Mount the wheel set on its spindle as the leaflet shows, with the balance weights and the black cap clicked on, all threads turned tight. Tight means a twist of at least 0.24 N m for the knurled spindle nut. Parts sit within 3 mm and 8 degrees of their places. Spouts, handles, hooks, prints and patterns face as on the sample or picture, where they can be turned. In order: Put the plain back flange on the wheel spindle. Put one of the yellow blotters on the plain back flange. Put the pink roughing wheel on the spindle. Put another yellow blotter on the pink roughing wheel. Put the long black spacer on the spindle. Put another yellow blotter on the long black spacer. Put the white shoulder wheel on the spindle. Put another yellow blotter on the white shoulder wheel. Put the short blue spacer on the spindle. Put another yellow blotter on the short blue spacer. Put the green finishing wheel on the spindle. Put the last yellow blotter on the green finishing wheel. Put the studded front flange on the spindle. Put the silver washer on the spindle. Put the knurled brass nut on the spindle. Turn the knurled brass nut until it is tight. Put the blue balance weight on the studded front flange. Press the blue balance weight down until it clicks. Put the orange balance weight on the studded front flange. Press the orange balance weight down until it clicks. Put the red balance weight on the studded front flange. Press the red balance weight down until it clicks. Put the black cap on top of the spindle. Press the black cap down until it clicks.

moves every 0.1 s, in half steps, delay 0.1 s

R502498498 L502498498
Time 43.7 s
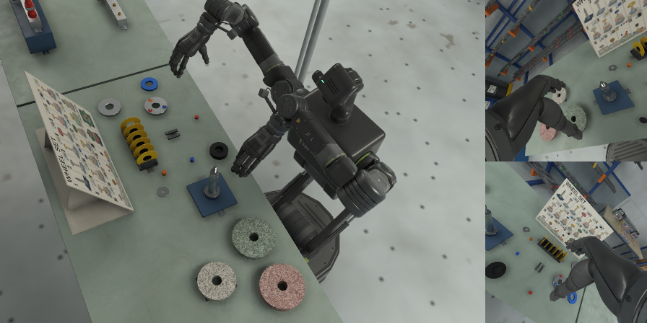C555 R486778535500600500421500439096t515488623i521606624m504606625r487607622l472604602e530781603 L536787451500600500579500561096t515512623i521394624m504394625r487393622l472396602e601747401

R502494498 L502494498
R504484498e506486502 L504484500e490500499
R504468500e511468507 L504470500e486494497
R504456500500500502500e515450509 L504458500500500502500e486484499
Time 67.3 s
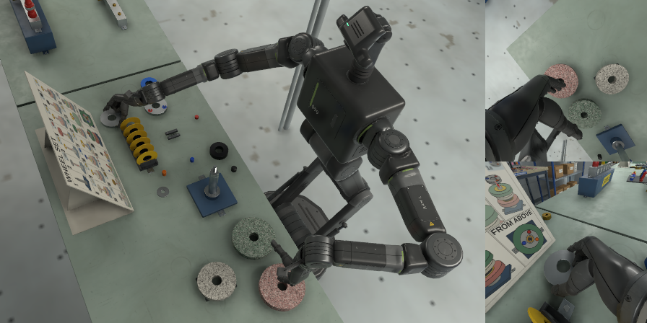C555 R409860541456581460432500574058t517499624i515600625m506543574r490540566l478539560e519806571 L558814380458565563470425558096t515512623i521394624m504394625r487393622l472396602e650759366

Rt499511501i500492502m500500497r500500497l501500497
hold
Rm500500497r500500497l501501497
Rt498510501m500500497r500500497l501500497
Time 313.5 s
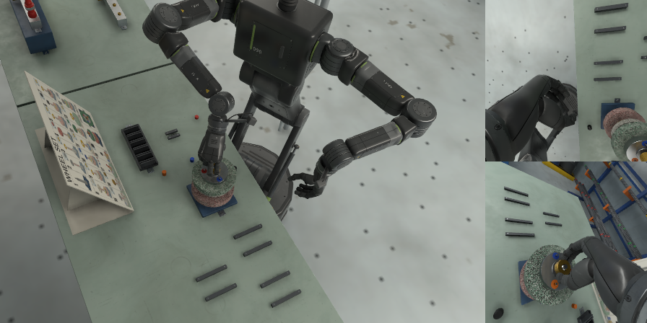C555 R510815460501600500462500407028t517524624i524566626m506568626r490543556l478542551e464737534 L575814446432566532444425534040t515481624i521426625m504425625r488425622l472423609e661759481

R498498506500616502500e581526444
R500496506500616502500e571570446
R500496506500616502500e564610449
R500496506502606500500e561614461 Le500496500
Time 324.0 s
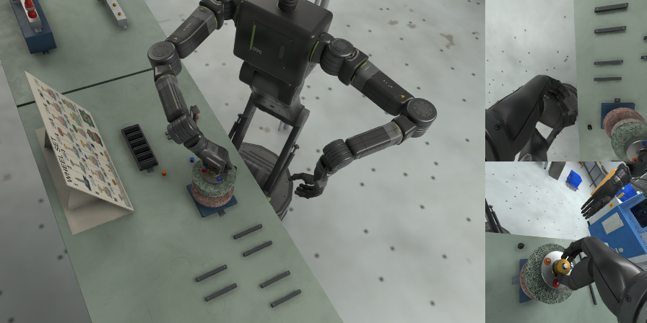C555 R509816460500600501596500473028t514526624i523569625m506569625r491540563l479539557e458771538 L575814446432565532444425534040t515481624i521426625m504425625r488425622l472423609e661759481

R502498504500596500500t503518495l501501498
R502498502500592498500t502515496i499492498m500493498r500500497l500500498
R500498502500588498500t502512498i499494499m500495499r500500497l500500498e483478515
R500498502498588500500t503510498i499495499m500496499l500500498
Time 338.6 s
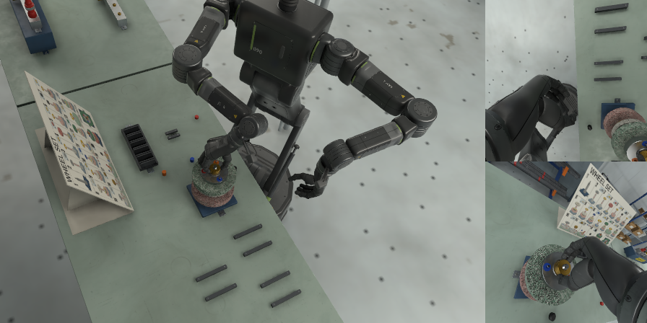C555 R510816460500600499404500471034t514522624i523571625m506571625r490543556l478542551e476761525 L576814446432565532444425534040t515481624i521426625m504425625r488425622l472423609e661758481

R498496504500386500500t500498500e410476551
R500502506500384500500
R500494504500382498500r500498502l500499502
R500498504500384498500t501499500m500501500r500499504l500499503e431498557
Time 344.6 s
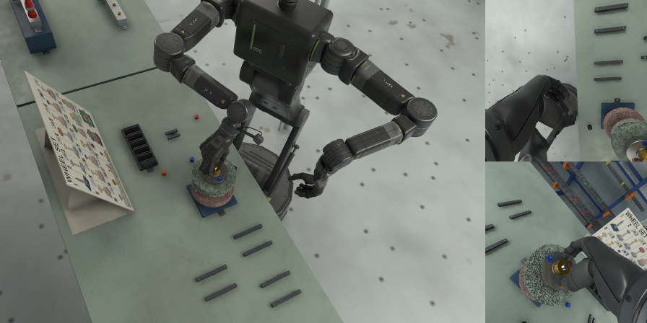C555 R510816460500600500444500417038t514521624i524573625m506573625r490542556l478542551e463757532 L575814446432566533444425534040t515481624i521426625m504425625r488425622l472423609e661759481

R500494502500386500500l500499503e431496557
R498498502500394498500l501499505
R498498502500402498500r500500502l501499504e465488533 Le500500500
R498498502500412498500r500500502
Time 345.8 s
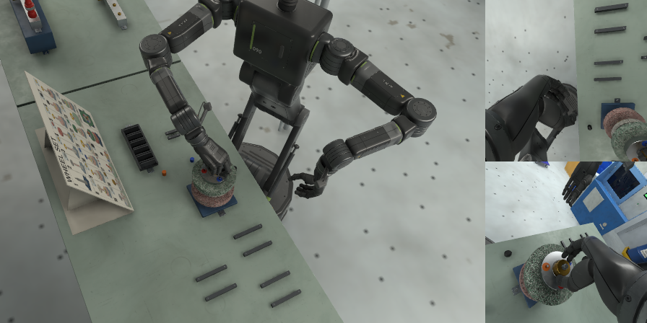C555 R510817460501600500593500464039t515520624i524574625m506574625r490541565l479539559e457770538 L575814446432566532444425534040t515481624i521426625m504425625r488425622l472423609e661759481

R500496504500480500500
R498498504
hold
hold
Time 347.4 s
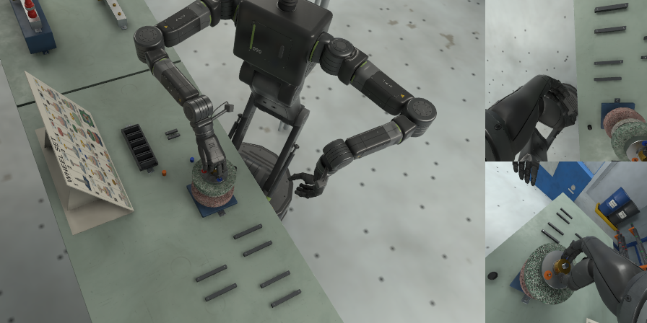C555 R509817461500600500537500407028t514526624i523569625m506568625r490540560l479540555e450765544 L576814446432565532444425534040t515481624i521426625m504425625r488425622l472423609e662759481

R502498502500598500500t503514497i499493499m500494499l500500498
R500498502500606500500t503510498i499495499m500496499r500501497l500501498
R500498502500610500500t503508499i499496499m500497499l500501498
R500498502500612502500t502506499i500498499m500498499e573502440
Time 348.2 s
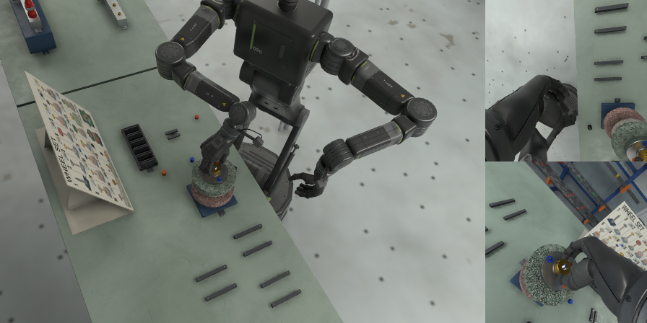C555 R510817460501600499413500451030t513524624i524569625m506569625r490542558l478541552e473767527 L576814446432566532444425534040t515481624i521426625m504425625r488425622l472423609e661758481

R500496504502596502500t505515497i499494499m500493498r500501499e585478461
R500498506502576502500t505513497i499495499m500494498l500501499e571484472
R500498506502548500500t504510498m500495499r500501498
Rt504507499i499496499m500496499
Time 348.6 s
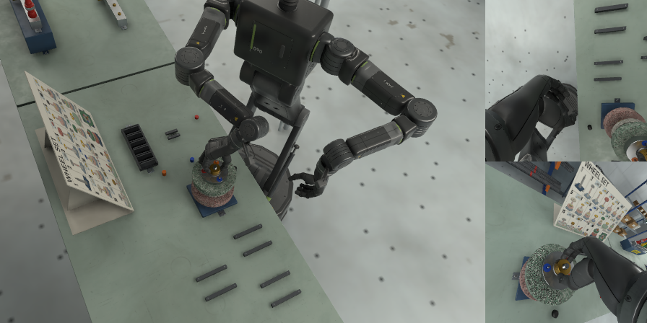C555 R510817460499600499400499501029t514525624i524569625m506569625r490543557l478542552e485763521 L576814446432565532444425534040t515481624i521426625m504425625r488425622l472423609e661758481

Rt504505499i500497499m500497499r500499500
Rt504504499r500499502l501499501
Rt503504500i499498500m500498500r500499503l501499502
Rt502506499i499497499m500497499l501499503
Rt502510498i499495499m500496499l500500501
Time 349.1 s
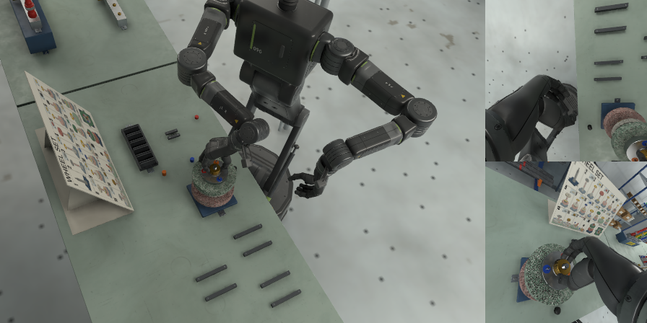C555 R510817460499600500400499503030t515524625i524569625m506569626r490542559l478541554e486764521 L576814446432566532444425534040t515481624i521426625m504425625r488425622l472423609e661758481

R500496504t502508499i499496499r500500499l500500499
Rt503506499
Rm500497499
Rt502505499i499497499m500498499r500500501l501500501
Rt502504499
Rr500500502l501499502
R500496504500498500500t501502500i500498500m500499500r500500501l500500501
R500496504500492500500t500501500i500499500r500500499l500500499
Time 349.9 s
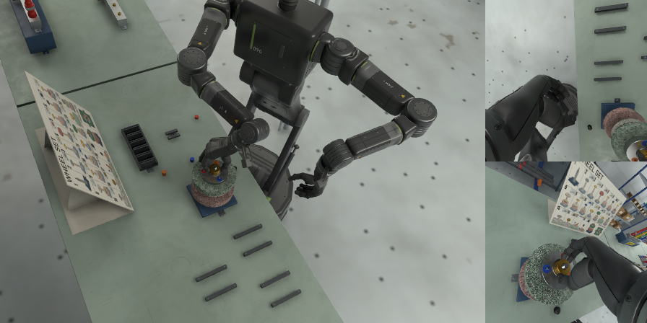C555 R510817460500600500400500503031t515524624i524570625m506569625r490542560l479540554e486764521 L576814446432565532444425534040t515481624i521426625m504425625r488425622l472423609e661758481

R500496504500476500500t500499500i500501500m500501500e481488506
R500496504498450500500t500498500i500501500m500502500
R498494504498424500500t500498500i500502500m500503500
R498496504500402500500t500497500i500503500m500503500e423478534
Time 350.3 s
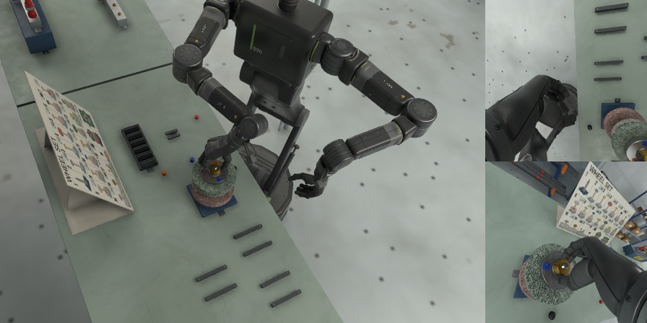C555 R510816460500600499404499472034t515522625i524571625m506572626r490542559l478540553e478761524 L576814446432565532444425534040t515481624i521426625m504425625r488425622l472423609e661759481

R498496502500390500500t500496500i500504500m500504500r500500502l500500502
R498498502500384498500i500502500r500498503l501498503e412478551 Le500500500
R500498504500382498500i500501500r500498504l501498503
R500496504500384498500r500498503l501499503
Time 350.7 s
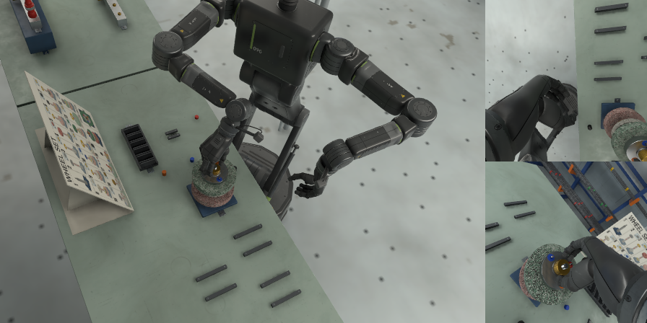C555 R510816460500600500450500414042t515519625i524575625m506575626r490540562l479539556e461757533 L575814446432566533444425534040t515481624i521426625m504425625r488425622l472423609e661758481

R500496504500388500500r500500502l500500502e435498555
R498498502498398498500r500500502e455492540
R498498502498406498500l500500502
R498496500500414498500r500500502
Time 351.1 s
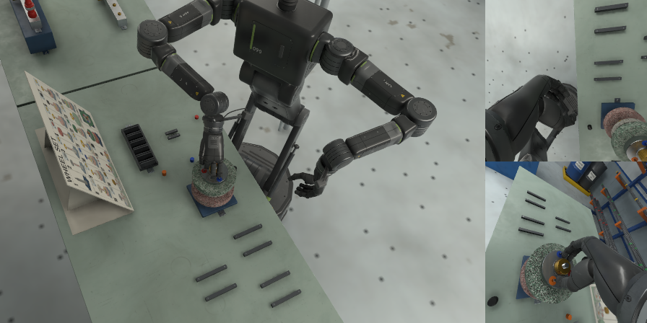C555 R510816461500600500519500402042t515518625i524575625m506576626r490539564l479539558e451756542 L575814446432565532444425534040t515481624i521426625m504425625r488425622l472423609e661758481

R498498500500418498500
R500498500500422498500r500501501
R498498502498420498500
R500498502498418500500e524558480
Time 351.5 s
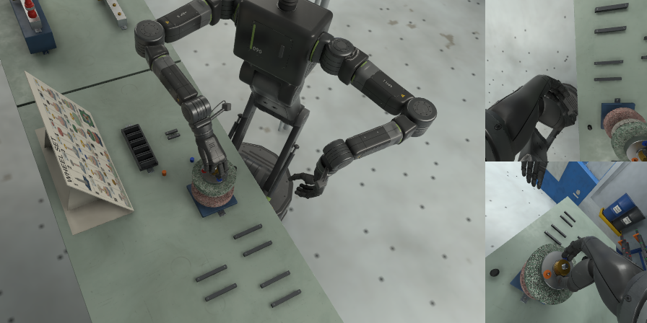C555 R510816460501600501567500425042t515518625i524575625m506576626r490540566l479539559e451761543 L576814446432566532444425534040t515481624i521426625m504425625r488425622l472423609e661758481

R500498502498414500500e539568471
R502500504500406500500
R500500504500396500500
R500500504500406500500
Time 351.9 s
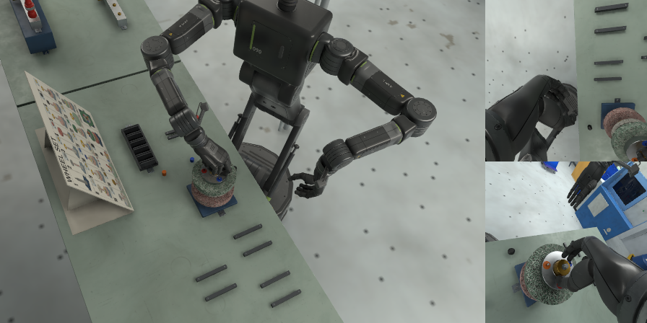C555 R510816461501600501598500478042t515518625i524575625m506576626r490540566l479539559e461771535 L575814446432566532444425534040t515481624i521426625m504425625r488425622l472423609e661759481

R502500504498424500500
R500498504498456500500
hold
R496498504500496502500
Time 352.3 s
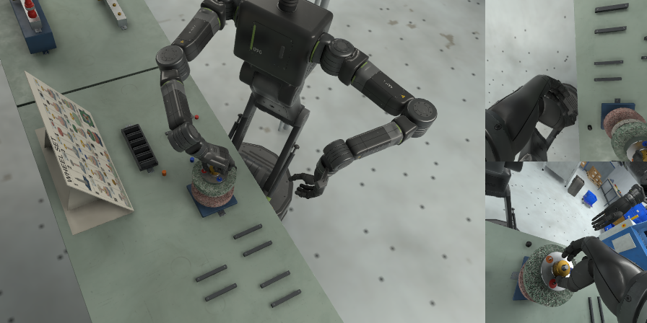C555 R510816461501600500599499514042t515518625i524575625m506576626r490540566l479539559e470770528 L576814446432565532444425534040t515481624i521426625m504425625r488425622l472423609e661758481

hold
hold
R500498502t500505500i500495500m500494500
hold
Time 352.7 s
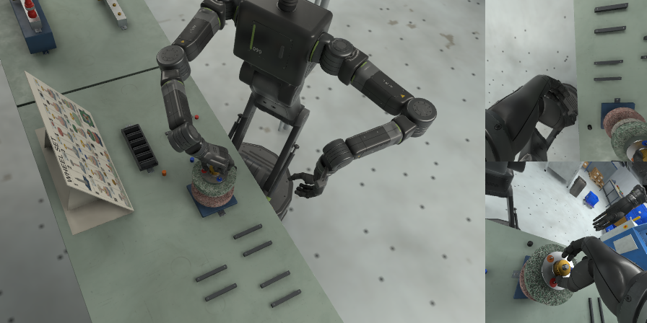C555 R510817461500600501599500514040t515519625i524574625m506574626r490540566l479539559e471770528 L575814446432566532444425534040t515481624i521426625m504425625r488425622l472423609e661758481

Rt500505500i500495500m500494500
Rt500500499i500495500m500494500
Rt500499500i500495500m500494500
Ri500495500m500499499
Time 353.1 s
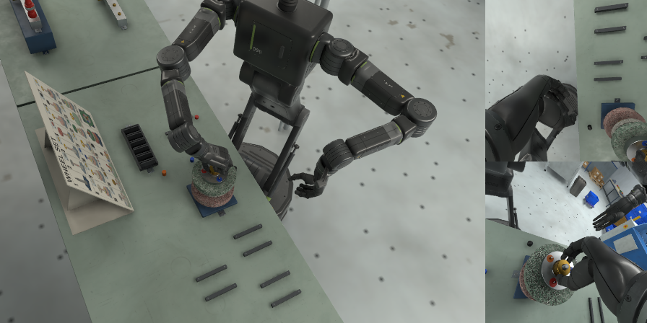C555 R510816461500600500599500514032t515521624i524567626m506568626r490540566l479539559e471770528 L576814446432565532444425534040t515481624i521426625m504425625r488425622l472423609e661758481

Rt501507499i499498499m500496498
Rt502523494i498492497m500490495r500500498l500501498
Rt503530491i498488496m500486495r500500497l501500497
Rl501501497
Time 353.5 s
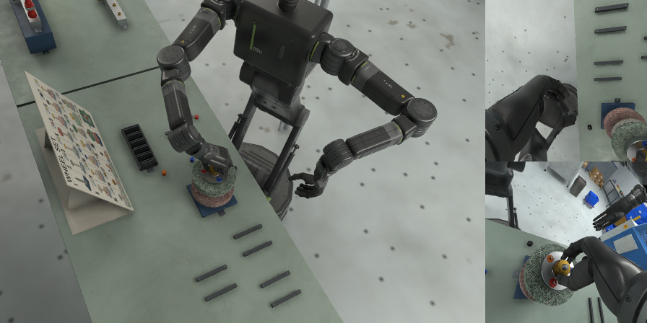C555 R510817460500600501599500514028t515524624i523566625m506567625r490540564l479539558e471770528 L576814446432566532444425534040t515481624i521426625m504425625r488425622l472423609e661758481

Rt502527492i498486496m500485495r500500497l501501497
Rr500500497
Rr500500497l500500498
Rt502527491r500500497l500500498
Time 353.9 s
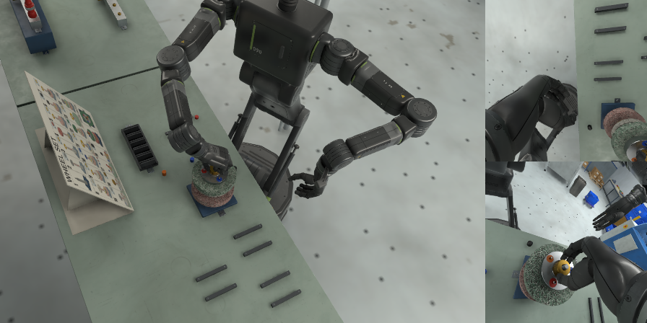C555 R510817460500600500599500514028t515524624i524566625m506566626r490540561l479540555e471770528 L576814446432565532444425534040t515481624i521426625m504425625r488425622l472423609e661758481

hold
Rr500501497l500501498
hold
R498498504
Rr499501499l500501499
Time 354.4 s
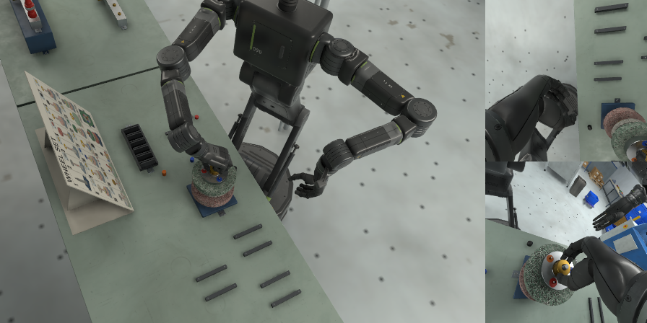C555 R510817460500600500599500514027t515524624i524566625m506567626r490542557l478541551e471770528 L576814446432565532444425534040t515481624i521426625m504425625r488425622l472423609e661758481

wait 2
R498498504500510500500r500501499
R498498506500520500500
R498498506500532500500
R498498506500538500500t504530489i498485495m499483493
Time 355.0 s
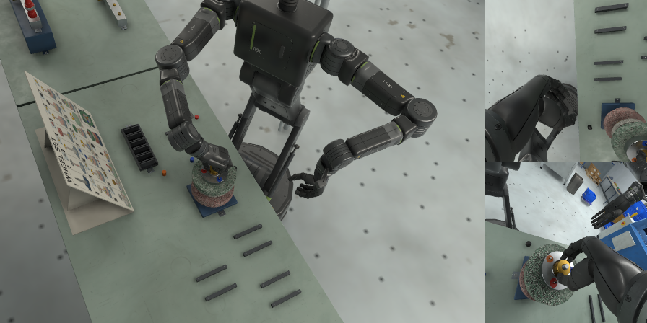C555 R510817461500600500600499506027t513524624i524566625m507567626r490542556l478542551e467771531 L576814446432565532444425534040t515481624i521426625m504425625r488425622l472423609e661758481

R498498506500544500500t506534487i498483494m499481491r500501500e460504527
R500498506500546500500t507537485i497482493m499479490
R500498504500558500500t508537485
R500498504500572500500t510536485e453490538
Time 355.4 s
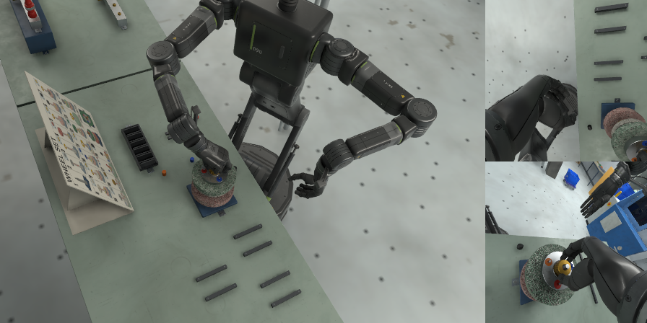C555 R510817461501600500597500477026t511525624i524565625m507568626r490543556l478542551e459772537 L576814446432565532444425534040t515481624i521426625m504425625r488425622l472423609e661758481

R500498504500580500500t510537485i497483494
R500498504500580500500
R500498504500582500500
R500498504500582500500
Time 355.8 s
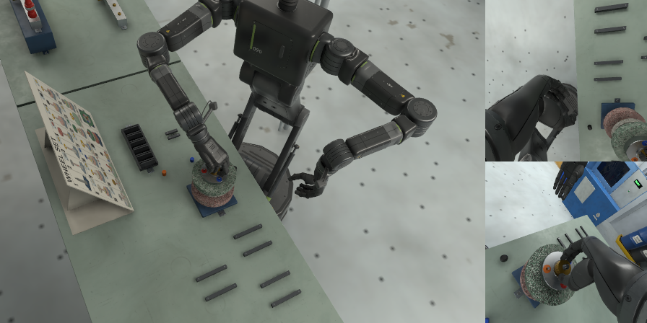C555 R510817461501600500573500432027t511525624i524565625m507568626r490543556l478542551e451768543 L576814446432565532444425534040t515481624i521426625m504425625r488425622l472423609e661758481

R500498504500582500500t511537485i497482494
R500498504500580500500
R500498504500580502500
R500498504500582502500e522488476
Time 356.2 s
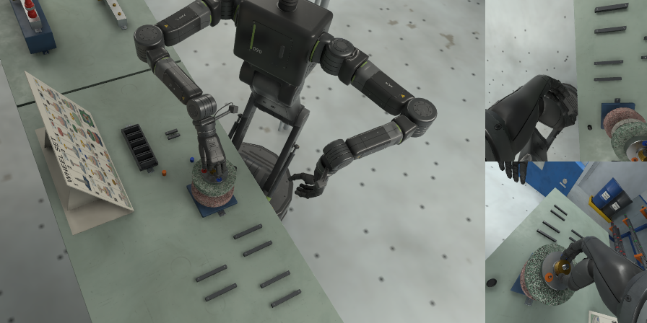C555 R510817460501600500528500404027t513525624i524566625m507568626r490543556l478542551e451764543 L576814446432565532444425534040t515481624i521426625m504425625r488425622l472423609e661758481

R500498504500582500500
R500498504500582500500
R500498502500582500500
R500498502500582502500t510537484i497481493m498478490e556496452
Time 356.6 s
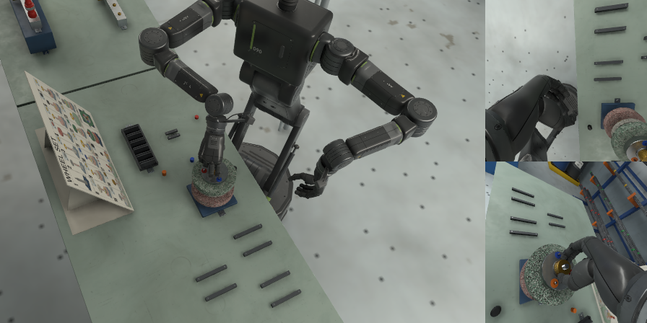C555 R510817460501600499474500403027t513525624i524566625m507568626r490543556l478542551e457764537 L576814446432566532444425534040t515481624i521426625m504425625r488425622l472423609e661758481

R500498502500582502500
R500498502502582502500
R500498502502580500500t511537484m500480491
R500498502500580500500
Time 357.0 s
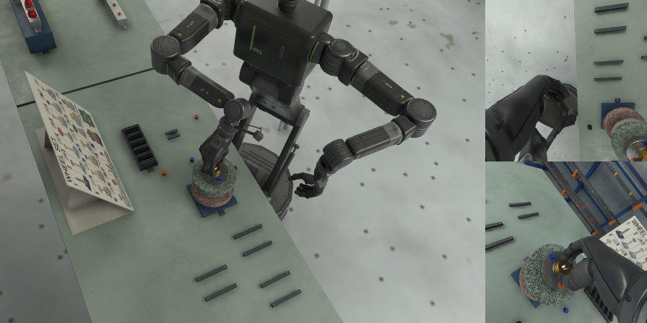C555 R510817460500600500428500431026t513525624i525566625m505567625r490543556l478542551e469764529 L576814446432565532444425534040t515481624i521426625m504425625r488425622l472423609e661759481

R500498502500582500500e571508466
R500498502500578500500e569488468
R500498502500568500500
R500498502500554500500
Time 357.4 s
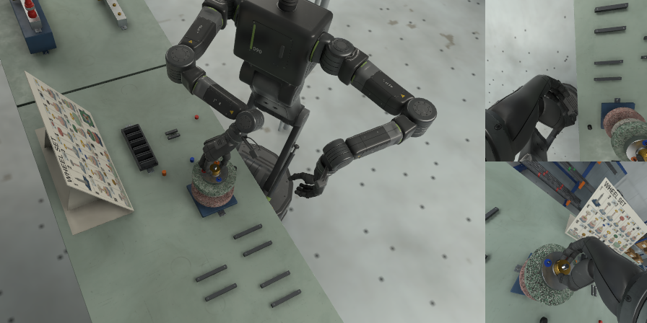C555 R510817460500600500403500476026t513525624i525565625m506567625r490543556l478542551e481764523 L575814446432566532444425534040t515481624i521426625m504425625r488425622l472423609e661759481

R500498502500540500500
R498498502500530500500e529490490
hold
R500496504500508500500t514537484m499479491
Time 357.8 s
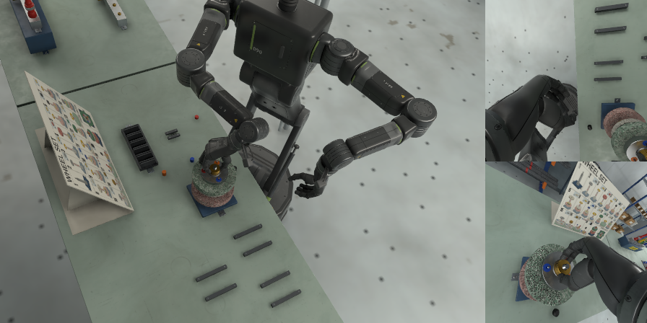C555 R509817460500600500400500501026t512525624i525565625m507567626r490543556l478542551e486763521 L576814446432566532444425534040t515481624i521426625m504425625r488425622l472423609e661758481

hold
R500498502
R500498502
R500496504t508520494i498490497m499489496
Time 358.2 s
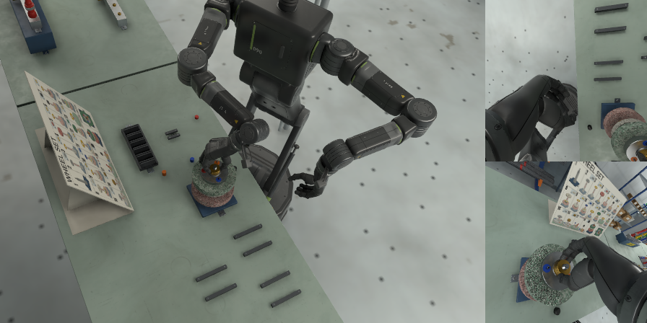C555 R509817460499600500400499502026t513525624i525565625m507567626r490543556l478542551e486763521 L575814446432566532444425534040t515481624i521426625m504425625r488425622l472423609e661758481

R500496506498500500500t499500500i500499500m500499500
R500496506498494500500t500499500i500501500m500501500
R500496506500488500500t500499500i499502500m500501500
R500496506500470500500t501499500i499502500m500502500
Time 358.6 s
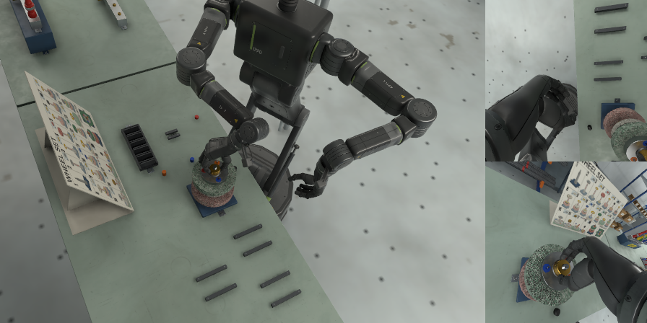C555 R510817460499600500400499498031t513522624i526568625m507569626r490543556l478542551e484763521 L576814446432565533444425534040t515481624i521426625m504425625r488425622l472423609e661758481

R500496504500446500500t500498500i500502500m500502500
R498498504500422498500t501493500i500508500m500508499r500498503l500498502
R498498504500406498500t502495500i499508500m499506499r500497504l501497503e425478534
R498500504500406500500t502498500i499505500m499503499r500498507l500498505
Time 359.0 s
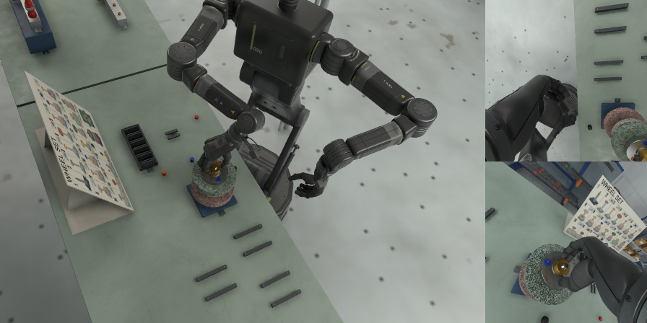C555 R509817461500600500412500453043t514517624i525575625m507576625r490541559l478540553e473761526 L576814446432565532444425534040t515481624i521426625m504425625r488425622l472423609e661759481

R500498502500418500500i499500500l500499504
R500500504500444500500m500499500r500500504l501500503
Rl501500502
Rt500501500r500500502
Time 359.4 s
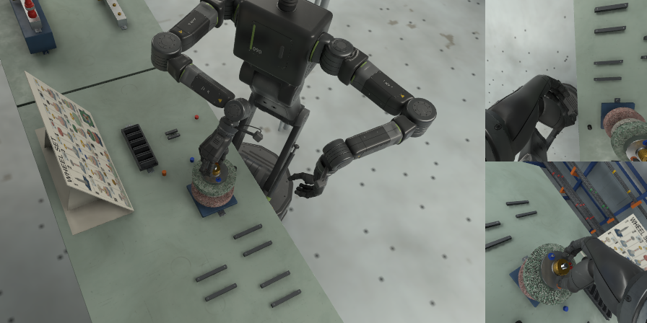C555 R509817461500600500438499421043t515518624i524575625m507576625r490540564l479539558e464759531 L575814446432566532444425534040t515481624i521426625m504425625r488425622l472423609e661759481

Rl500500502
R500498502
Rt500502500i500497500m500497500r500500501
Rt500504500i500495500m500495500
Rt500504500i500495500m500495500
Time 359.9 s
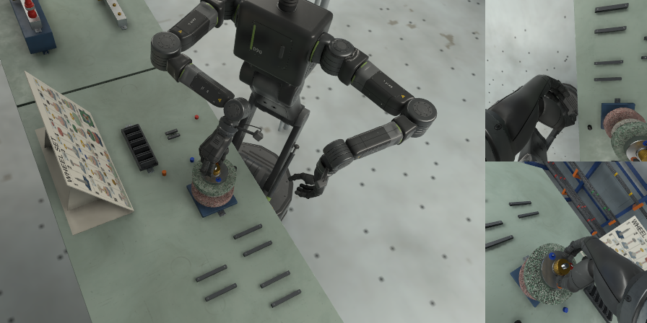C555 R510817461500600500438500421039t515519624i524573625m507574625r490540566l479539559e464759531 L576814446432565532444425534040t515481624i521426625m504425625r488425622l472423609e661759481

Rt500504500i500494500m500495500
Rt500504500i500494500m500495500
Rt500504500i499500500m500495500
Rt501507499i499496499m500497499r500500499
Rt502522494i498488497m499491496r500500497l500501498
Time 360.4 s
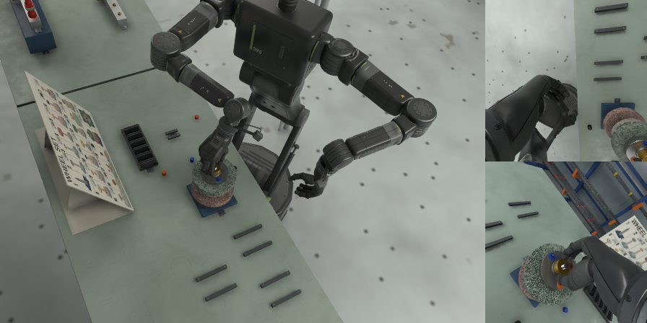C555 R509817460500600500438500422031t515523624i524569626m507568626r490540566l479539559e464759531 L575814446432565532444425534040t515481624i521426625m504425625r488425622l472423609e661759481

Rt503527491i498485495m499488494l501500497
Rr500500497l501500497
Rt503527491i498484495m500486495r500500497l501501497
Rt504530490i498482495m500485495r500500497l501500498
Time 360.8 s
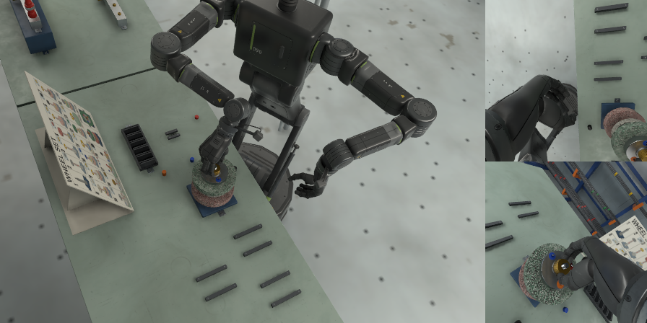C555 R509817461500600500438500422028t514525624i524568625m506568625r490540562l479539556e464759531 L576814446432565532444425534040t515481624i521426625m504425625r488425622l472423609e661759481

Rt504529490i498483495r500500497l500500498
Rt504527491i498484496m499487495r500500497l500500498
Rl500500498
Rr500501498l500501498
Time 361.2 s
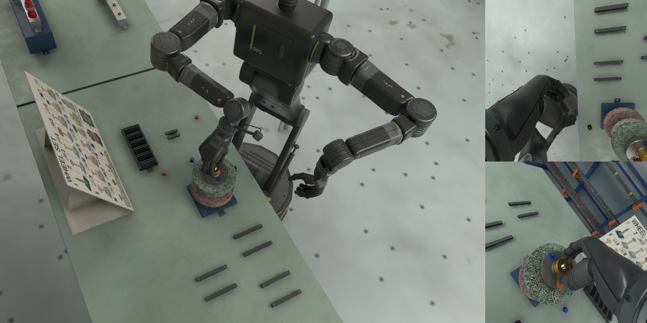C555 R509817461500600500438500422028t514525624i524568626m506567625r491540558l479540553e464759531 L576814446432565532444425534040t515481624i521426625m504425625r488425622l472423609e661759481

hold
hold
R500498502500508500500r499501499l500501499
R502498502500520500500
R502498502500532500500t504529490i497483495m500486495r499501499l500501499e528498482
